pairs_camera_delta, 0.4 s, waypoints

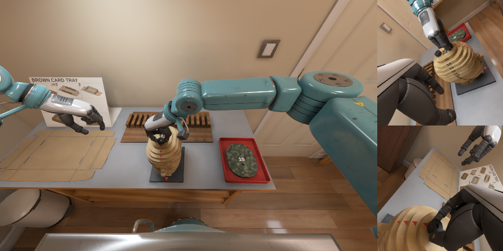R -103 54 464, 0 66 75, -98 -14 13, 9, tips 11 30 124, 17 64 125, 7 44 64. L -324 13 427, 0 66 75, -94 26 -22, 21, tips 15 -22 124, 15 -72 126, 6 -44 74. Base. Head 0 49. Camera 623, 0 -66 -75

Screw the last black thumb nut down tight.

R: position x=+0 y=-1 z=+1 rotation rx=+0.0 ry=+21.6 rz=+24.6 grip=-9 thumb thumb_x=+11 thumb_y=+29 thumb_z=-11 index index_x=+3 index_y=-29 index_z=-13 middle middle_x=+0 middle_y=+1 middle_z=-1 | L: position x=+0 y=+0 z=+0 grip=+1 thumb thumb_x=+0 thumb_y=+0 thumb_z=+0 index index_x=+0 index_y=+0 index_z=+0 middle middle_x=+0 middle_y=+0 middle_z=+0 | base forward=+0 left=+1 turn_left=+0.0
